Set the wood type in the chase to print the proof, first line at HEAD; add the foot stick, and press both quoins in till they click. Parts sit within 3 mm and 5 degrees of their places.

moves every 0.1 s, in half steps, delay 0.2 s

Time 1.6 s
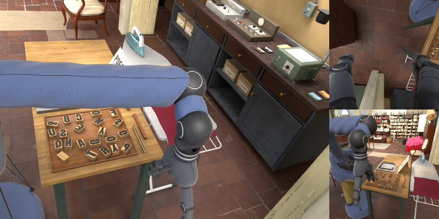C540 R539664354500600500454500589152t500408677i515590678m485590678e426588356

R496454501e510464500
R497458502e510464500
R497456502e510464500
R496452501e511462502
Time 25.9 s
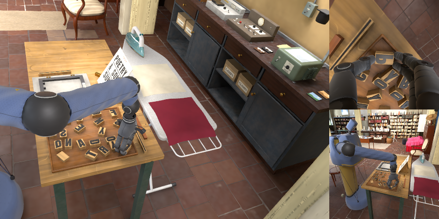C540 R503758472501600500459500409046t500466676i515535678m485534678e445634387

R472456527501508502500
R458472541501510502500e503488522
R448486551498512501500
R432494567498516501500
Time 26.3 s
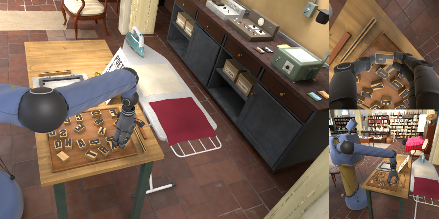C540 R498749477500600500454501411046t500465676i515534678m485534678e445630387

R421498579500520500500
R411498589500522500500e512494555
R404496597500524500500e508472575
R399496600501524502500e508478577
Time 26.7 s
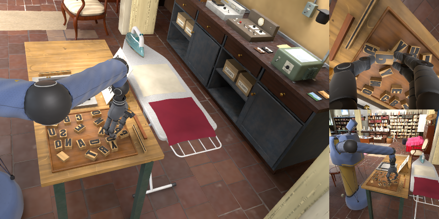C540 R482748494501600500442500418046t500465676i515534678m485534678e447629397

R397496601501524502500e511498578
R401498599501524502500e511510582
R402498600501524502500e509508586
R399498600501526502500e500486600
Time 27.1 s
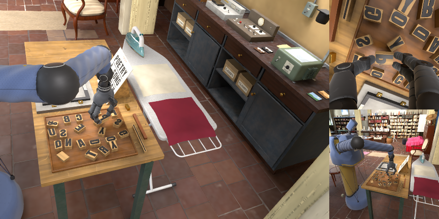C540 R464748513501600500430500429046t500465676i515534678m485534678e449625414

R399498600501524502500e492476608
R402498598501524502500e493494602
R408496591501524502500e493508595
R419498579500520500500
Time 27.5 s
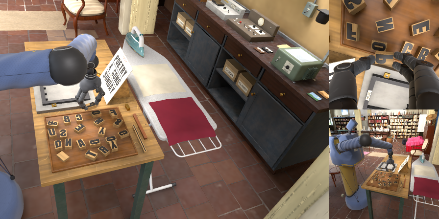C540 R443748535501600500418500443046t500465676i515534678m485534678e448622437

R427498570500516500500
R442500557501514502500
R456502545501512502500
R470504531
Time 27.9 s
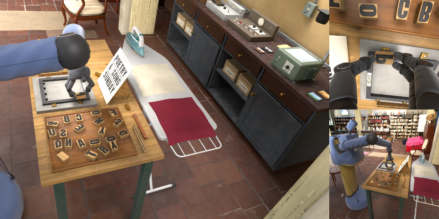C540 R427748551501600499410500456046t500465676i515534678m485534678e446624454

R481506518500504500500
R489502508
hold
hold
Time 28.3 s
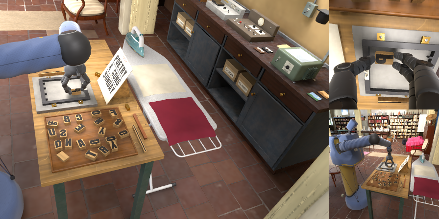C540 R422750557500600499408500460046t500465676i515534678m485534678e446625459

hold
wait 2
R498500501
hold
hold
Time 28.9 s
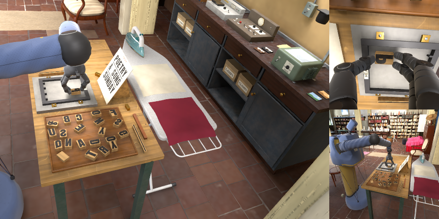C540 R422750557500600499408500460046t500465676i515534678m485534678e446626459

hold
R500496500
R501494502
R503494500
R503496500498500501500
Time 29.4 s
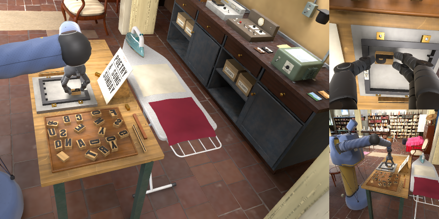C540 R422749557500600499408500460046t500465676i515534678m485534678e446625459

R501504502
R498514501
R497522500
R497524500
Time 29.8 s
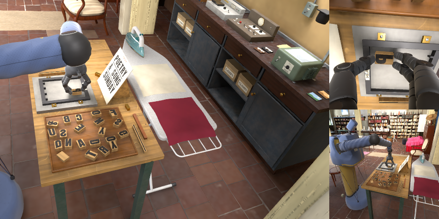C540 R423751557499600499408499460046t500465676i515534678m485534678e446627459

R497518502e502512503
R497510502e501506502
R498504501e502504499
hold
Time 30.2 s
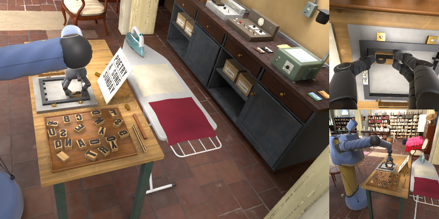C540 R423755557499600499408499460046t500465676i515534678m485534678e446629460

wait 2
Rt500504499i500497499m500496499
Rt500499500i500499500m500499500
Rt500499500i500501500m500502500
Rt500498500i500503500m500503500
hold
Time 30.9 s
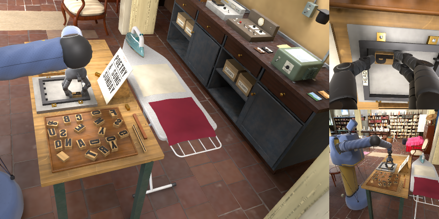C540 R423756557499600499408499460049t500463676i515535678m485535678e446629460

hold
R497494502t500499500
R497486502
R500478497t500499500
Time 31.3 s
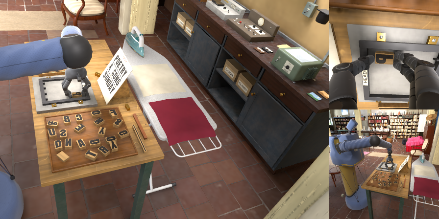C540 R423755557499600499408499460052t500462676i515537678m485537678e446629460

R509470489
R528470473500498500500
R552476452502494499500
R575488433502492499500e513490418
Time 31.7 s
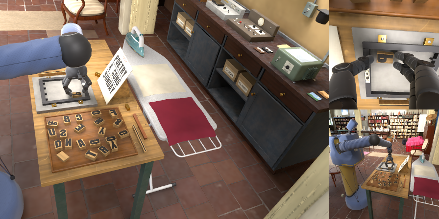C540 R428750553500600499409499459053t500462676i515538678m485537678e446625456

R585494423500490500500e512496413
R587502422500490500500e511502414
R587512422500490500500e509508418
R570516436502492499500e506510435
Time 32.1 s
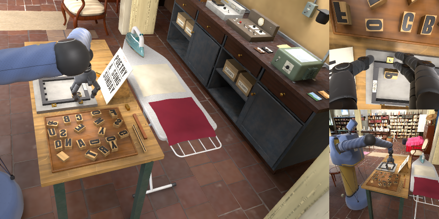C540 R444749538500600500412500453053t500462676i515538678m485537678e449624437

R548516457500494497500
R526510477
R509504491
hold
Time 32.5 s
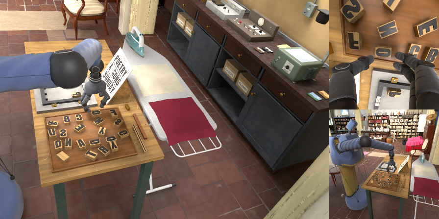C540 R456753528500600501414500449053t500462676i515538678m485537678e449625427

hold
R497496502500500500500
R498500501t500498500i500502500m500502500
R500510500498502501500
R500520500498504501500
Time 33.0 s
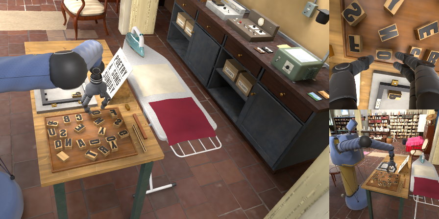C540 R456753527500600501414500449054t500461676i515538678m485537678e449625427

R498528501
R498526501
R497518502
R497508502
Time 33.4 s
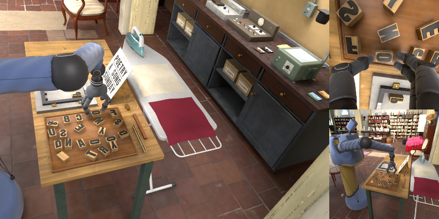C540 R456759527499600500413499451056t500460676i515539678m485539678e450629428

hold
R498498501
hold
hold
Rt500508500i500492500m500492500
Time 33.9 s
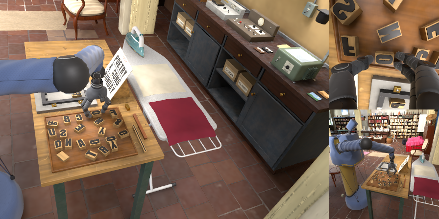C540 R456760527499600500413499451057t500460676i515539678m485539678e451630428

Rt500501500i500499500m500499500
Rt500504500i500497500m500496500
Rt500499500i500496500m500499500
Rm500499500
Ri500500501
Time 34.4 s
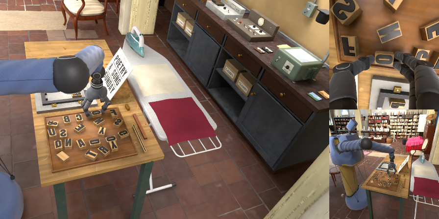C540 R456760527499600500413499451049t500463676i515535678m485535678e451630428

Rt500505500i500499500m500497500
Rt500509499i500496499m500494499
Rt500510498i500493498m500492498
Ri500493498
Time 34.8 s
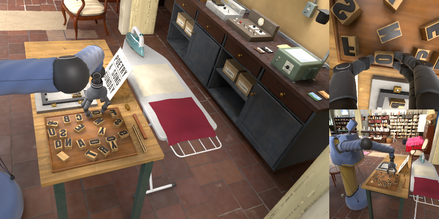C540 R456760527499600500413499451047t500464677i515534678m485534678e451630428

R497494500t500510497i500491498m500491498
R497486500
R495472503t500510498
R492460506
